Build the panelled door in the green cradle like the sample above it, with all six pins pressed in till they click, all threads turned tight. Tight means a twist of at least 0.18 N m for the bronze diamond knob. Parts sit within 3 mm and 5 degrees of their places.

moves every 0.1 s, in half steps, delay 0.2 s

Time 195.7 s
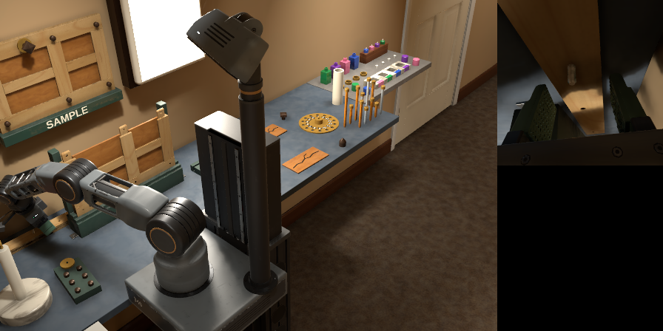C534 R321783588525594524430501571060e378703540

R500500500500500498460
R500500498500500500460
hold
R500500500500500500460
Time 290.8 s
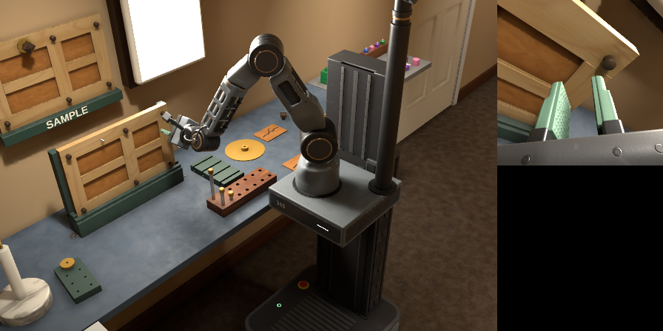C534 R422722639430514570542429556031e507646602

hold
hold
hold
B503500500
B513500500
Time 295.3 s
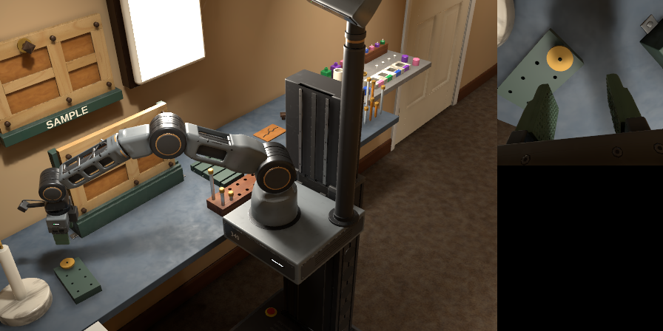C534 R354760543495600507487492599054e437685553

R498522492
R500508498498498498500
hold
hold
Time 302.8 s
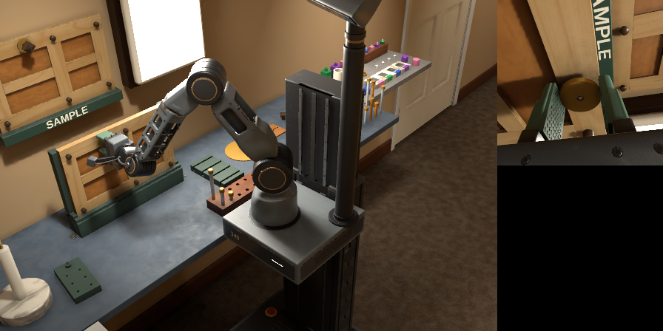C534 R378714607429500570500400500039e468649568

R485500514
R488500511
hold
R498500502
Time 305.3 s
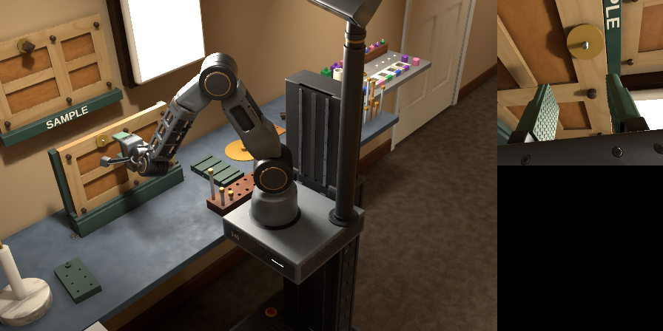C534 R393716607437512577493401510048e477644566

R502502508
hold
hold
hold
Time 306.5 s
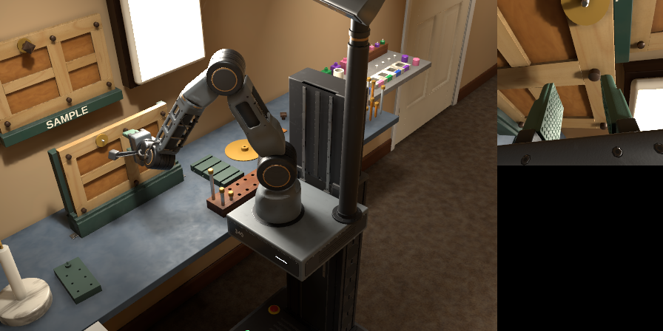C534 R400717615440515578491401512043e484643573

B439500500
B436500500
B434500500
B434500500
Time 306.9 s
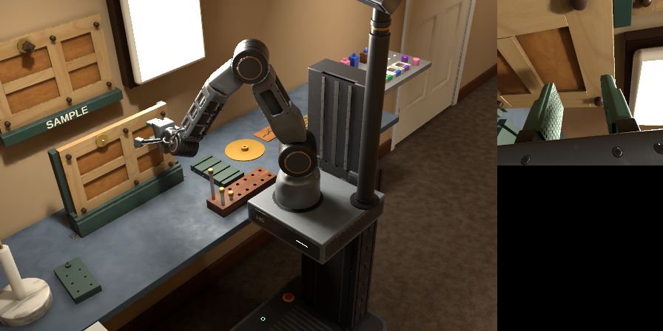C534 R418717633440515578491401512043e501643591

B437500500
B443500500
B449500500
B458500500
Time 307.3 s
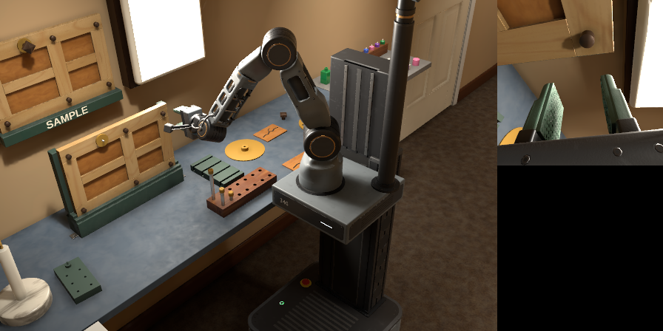C534 R437717653440515578491401513043e520643610

B469500500
B481500500
hold
hold
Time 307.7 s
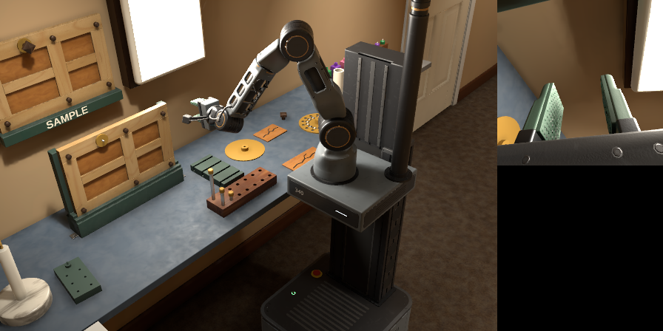C534 R447717663439515578491401513043e530643620

hold
hold
hold
hold
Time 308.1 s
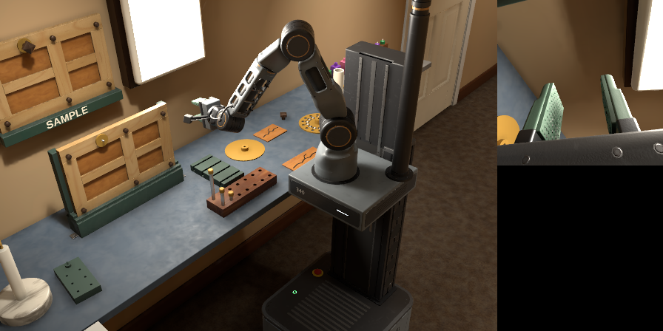C534 R447717663440515578491401512043e530643620

hold
hold
hold
R506504517497502497500
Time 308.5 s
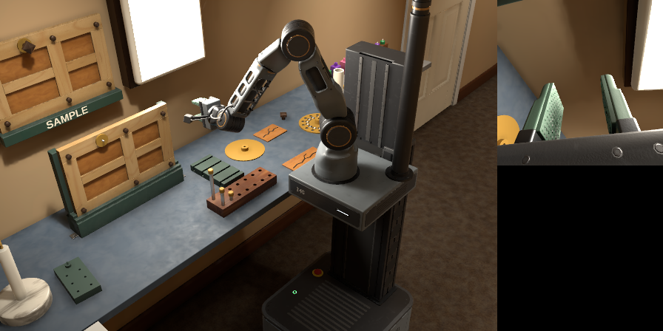C534 R447717663440515578491401512043e530643620

R513508542494508493500
R522512573487514486500
R531516594482518481500
R539518604479522480500
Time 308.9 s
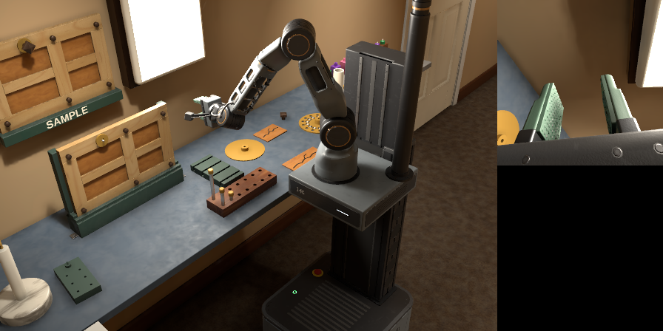C534 R449718668443520580488402516043e531643621

R543516601477524480500
R543516595475524481500
R545518593473526481500
R548520588472526484500
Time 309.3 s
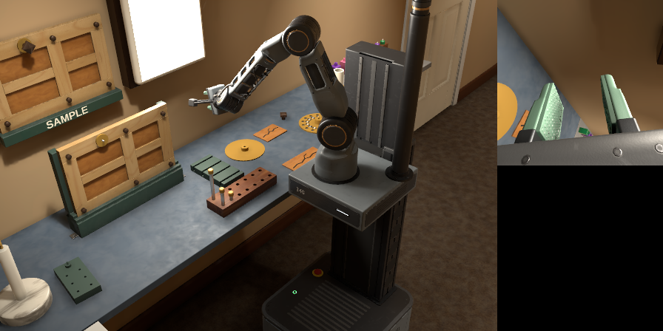C534 R458723692463543583478410537043e534643629

R549522583472524486500
R552526579473524488500
R554534578471524488500
R553540574467522491500
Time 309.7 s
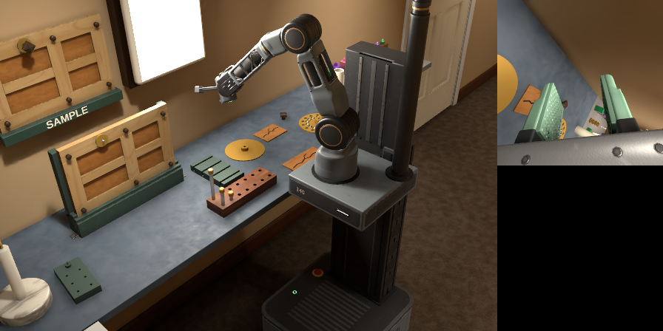C534 R469728711484562577477422558043e533644636

R554546570468520493500
R554548568466520495500
R554552570464518496500
R554552570465516497500
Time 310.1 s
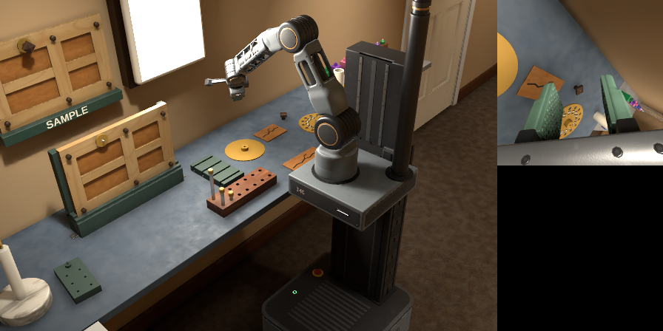C534 R479736724497578563483437576043e532648644

R555552572463514500500
R555552574462512502500
R556552578462508502500
R554554578464506504500
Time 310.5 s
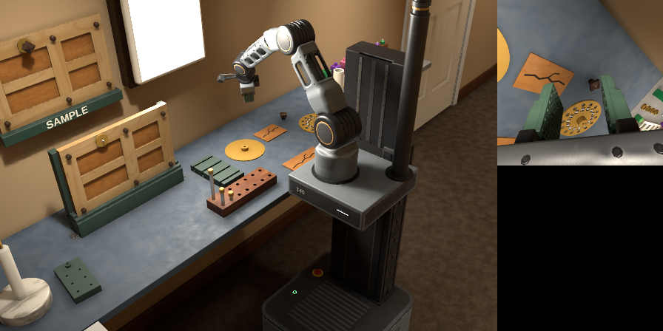C534 R492748742504593536494464593043e531659663

R552556577464504506500
R546564572466502505500
R541570565472500504500
R525564542480498502500
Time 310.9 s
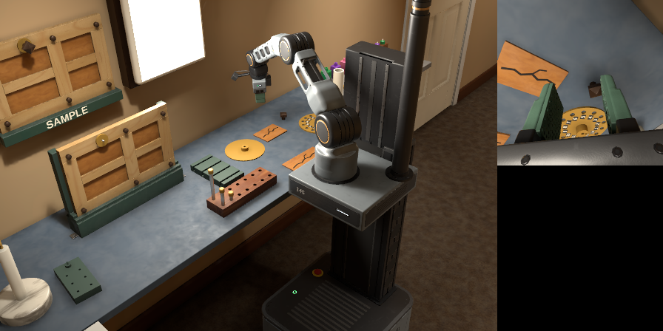C534 R503761758502600510498490600043e534678681

R510546518488498503500
R503524505
hold
hold
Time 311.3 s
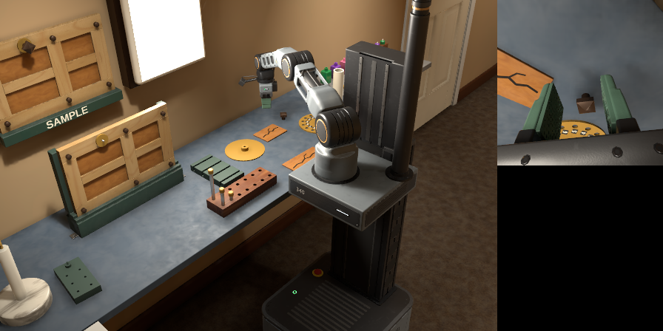C534 R507771763500600499497501600043e535693688

hold
hold
hold
hold
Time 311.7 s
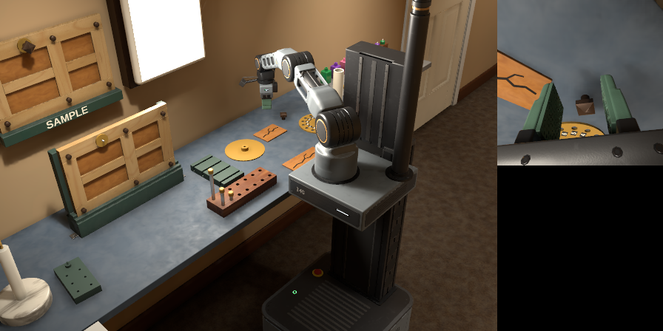C534 R507771763500600499497501600043e535694689

hold
hold
hold
hold
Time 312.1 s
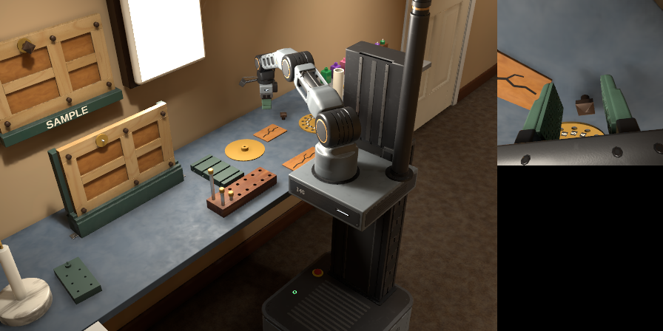C534 R507771763500600499497501600043e535694689

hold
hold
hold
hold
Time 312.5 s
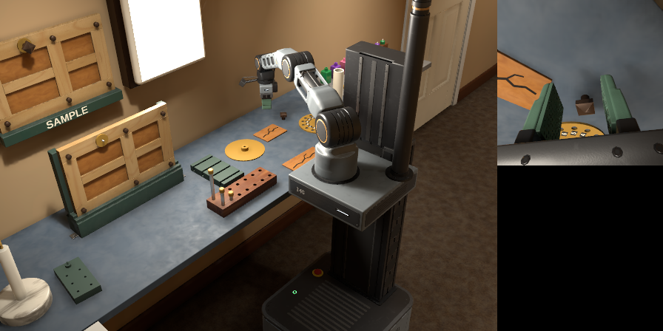C534 R507771763500600499497501600043e535694689

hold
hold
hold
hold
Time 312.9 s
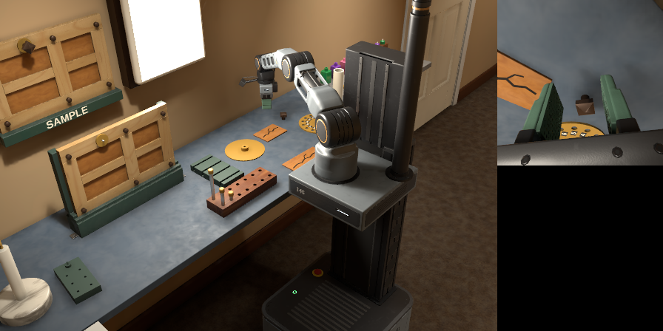C534 R507771763500600499497501600043e535694689

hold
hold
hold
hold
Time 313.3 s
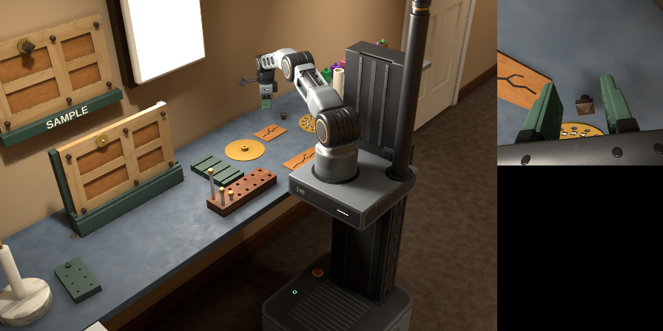C534 R507771763500600499497501600043e535694689

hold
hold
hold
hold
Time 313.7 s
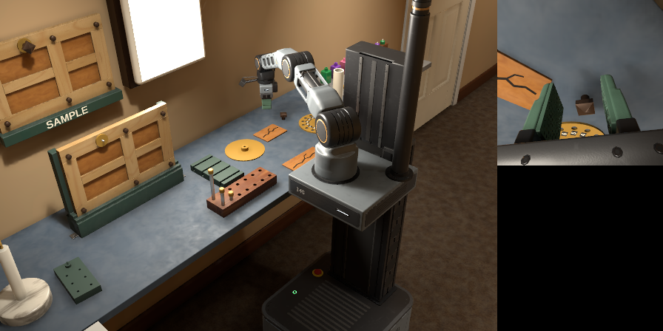C534 R507771763500600499497501600043e535694689

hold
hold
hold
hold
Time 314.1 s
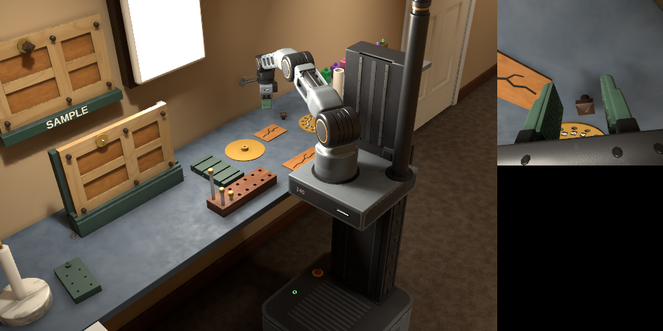C534 R507771763500600499497501600043e535694689

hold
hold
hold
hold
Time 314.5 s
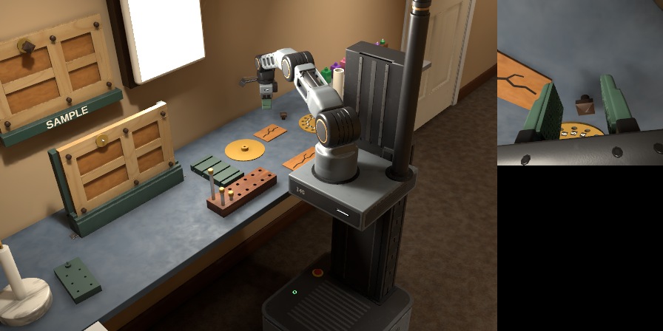C534 R507771763500600499497501600043e535694689

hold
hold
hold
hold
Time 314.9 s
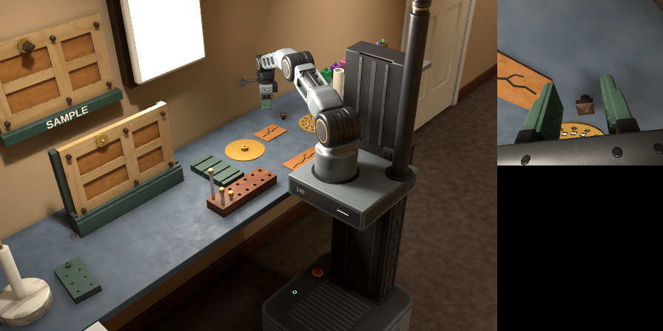C534 R507771763500600499497501600043e535694689

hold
R515500501
R533502501
R560500501
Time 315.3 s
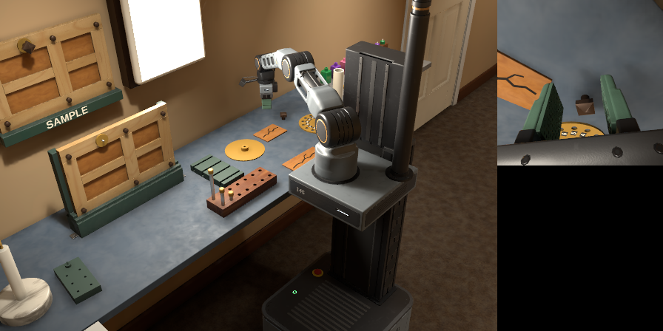C534 R507771763500600499497501600043e535694689

R576498500500502500500
R567496498
R548498496
R522500497
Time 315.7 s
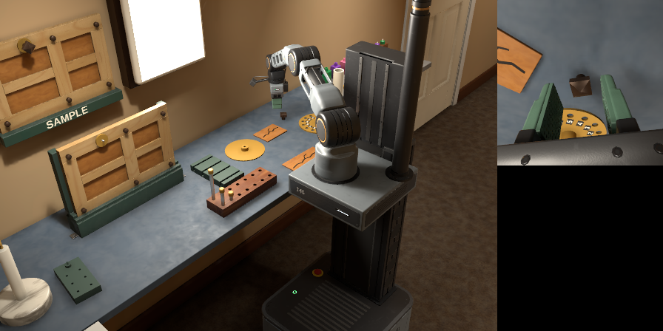C534 R520771763500600499498501600043e541689689

hold
R500500500
hold
hold
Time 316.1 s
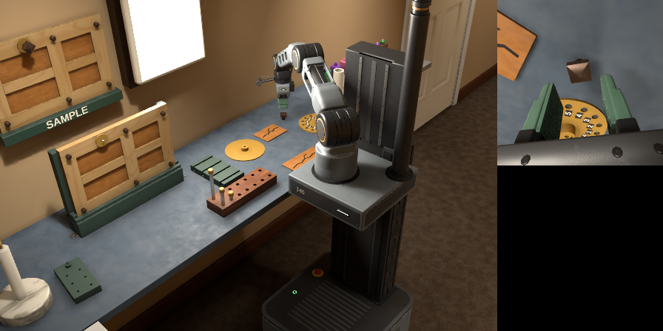C534 R524771763500600499498501600043e544686688

hold
hold
hold
hold
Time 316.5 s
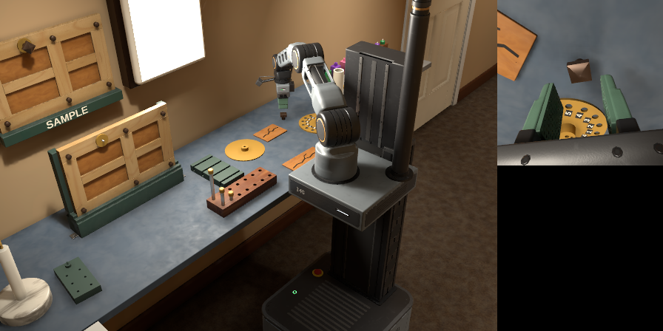C534 R524771763500600499498501600043e544686688

hold
hold
hold
hold
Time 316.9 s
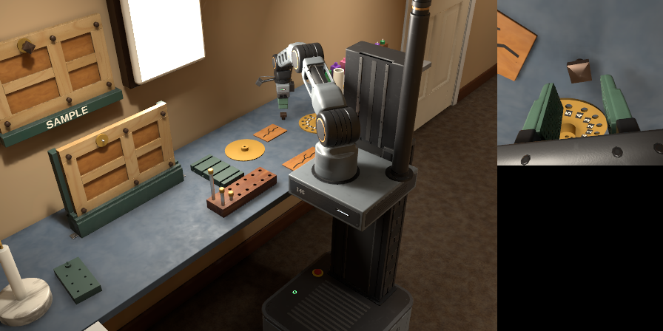C534 R524771763500600499498501600043e544686688

hold
R502524500
R502548498
R502552498
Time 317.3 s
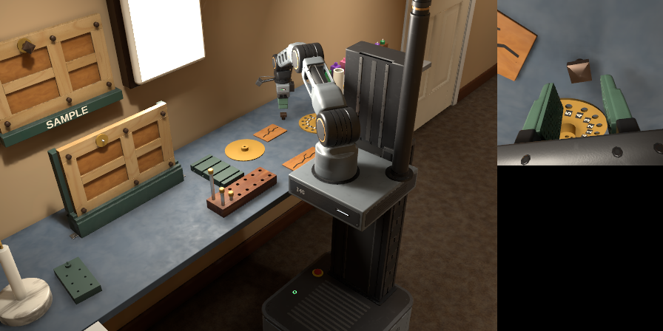C534 R524771763500600499498501600043e544686688

R500538500
R500534500
R500530500
R500520498
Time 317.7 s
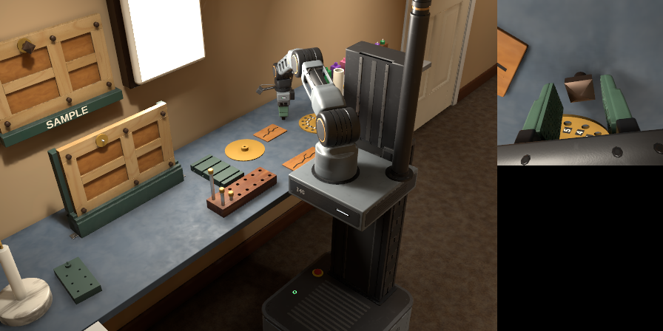C534 R525782763500600499498501600043e543692691

hold
hold
R500500500500500500460
R500500500500500500460
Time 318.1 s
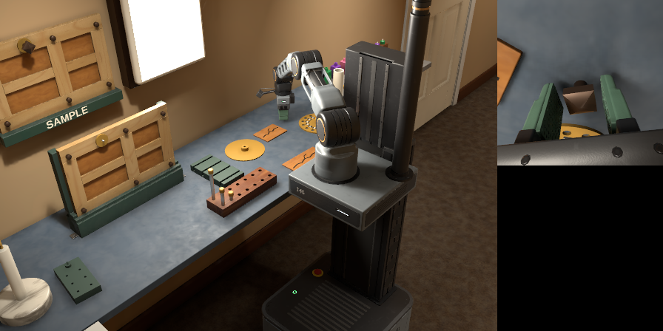C534 R524785763500600499498501600043e543693691

R500500500500500500460
hold
hold
R500500500500500500465
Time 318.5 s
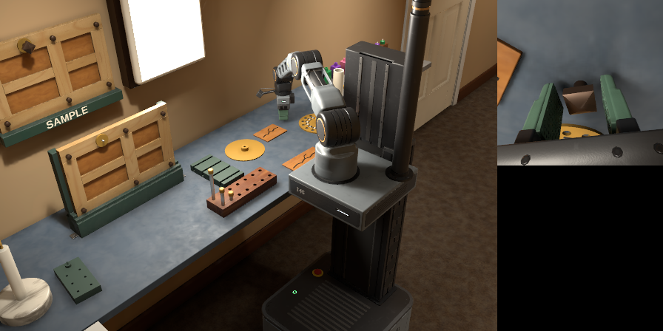C534 R524785763500600499498501600035e543694691

hold
hold
hold
hold
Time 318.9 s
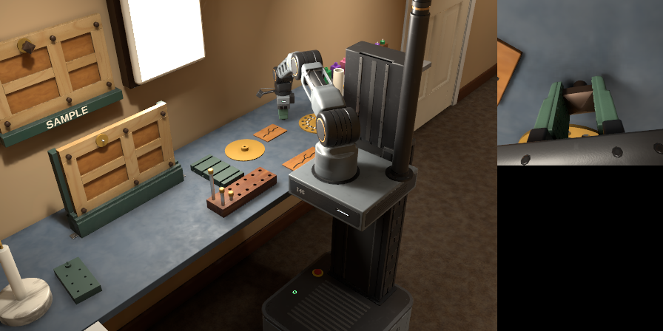C534 R524785763500600499498501600027e543694691

hold
hold
R500484500
R500466498
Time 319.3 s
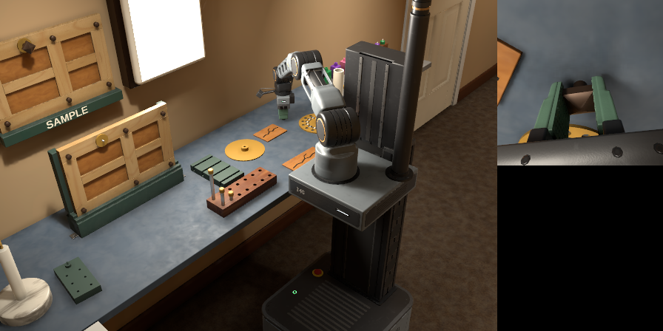C534 R524785763500600499498501600027e543694691

R495450485502496500500
R487446468503488497500
R471452441507480492500
R458464419508474490500
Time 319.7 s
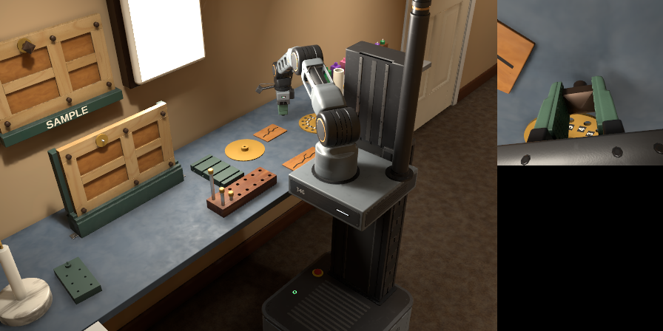C534 R524777761500600500496500600027e543688689

R451474408510468488500
R449478409512466487500
R450482413511468485500
R451484417511468485500
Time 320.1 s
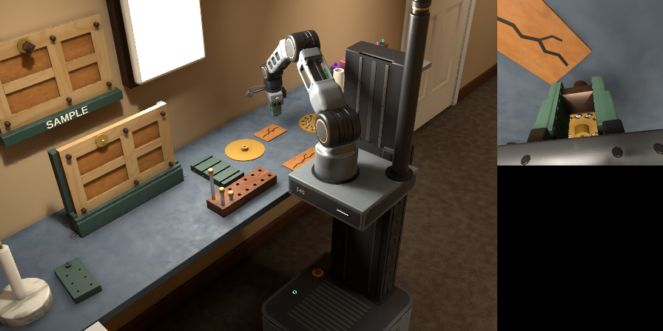C534 R515770744507599508475494597027e538671678

R452486420511468485500
R453484426511468483500
R454484430511468483500
R454486432513468483500
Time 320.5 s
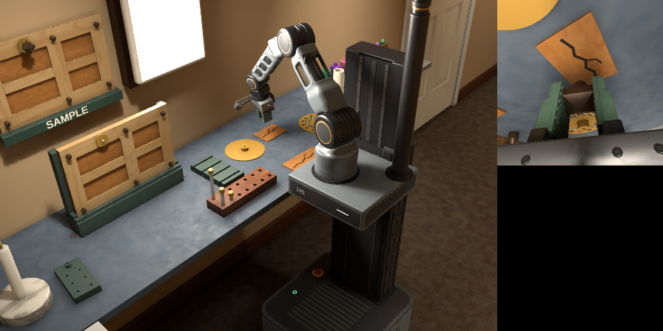C534 R504766726515597520451490587027e532661666

R456486432513468483500
R457484436512470481500
R458484440512470481500
R457484442512470481500
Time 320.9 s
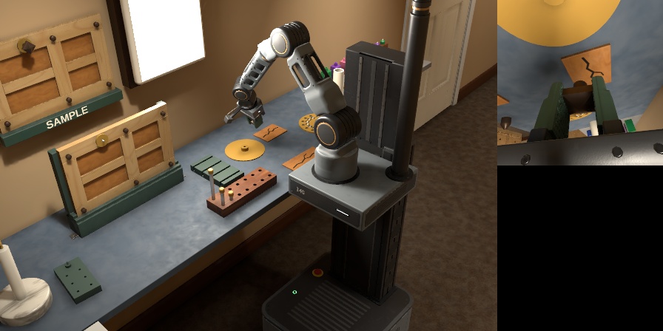C534 R495763712521592533431490571027e526656655

R457484442514472481500
R457482444514472481500
R459482443514470479500
R459482443514470479500
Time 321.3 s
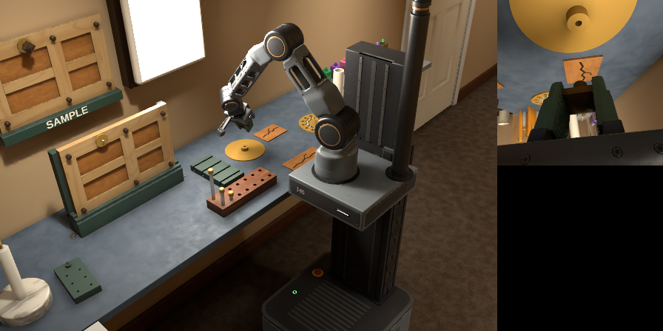C534 R484759698525583549414496551027e520654644

R457484446514472479500
R457482446514472479500
R458482448514472479500
R461482451512474481500
